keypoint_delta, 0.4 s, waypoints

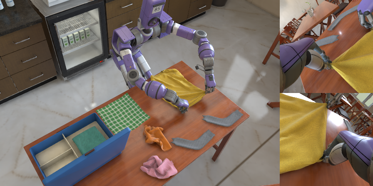R 349 1470 1082, 3 100 0, 99 -3 15, 0, tips 12 42 124, 21 50 125, 2 50 125, -12 47 121. L 542 1412 1209, 2 100 -9, -21 9 97, 0, tips 15 -42 125, 23 -53 127, 5 -46 124, -12 -47 121. Base. Camera 1486, 3 77 64, 100 -3 0

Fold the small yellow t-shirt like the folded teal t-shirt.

R498492496496500500505500500t507533483i498480491m503490495r500500500 L500500500t505465482i496523490m500507497r500500500 B500500500
